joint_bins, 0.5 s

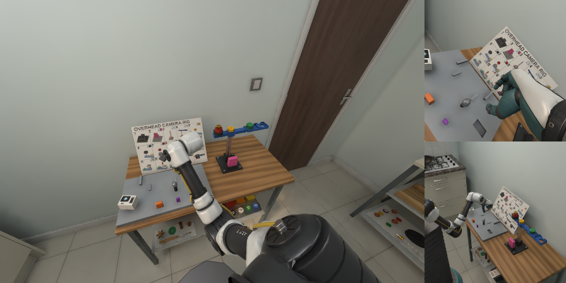R joints 27 6 110 6 -93 2, 542 -253 206, 8 2 -100, 100 0 8, 25, tips 15 19 124, 15 75 125, 6 44 74, -10 40 66, -22 39 59. Torso joints 356. Base. Head -41 36. Camera 73 -61 710, 59 -53 -61, -66 -75 2

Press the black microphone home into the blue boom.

114 110 105 120 152 101 68 128 128 128 128 128 128 128 128 128 128 128 128 128 128 128 128 128 128 128 128 128
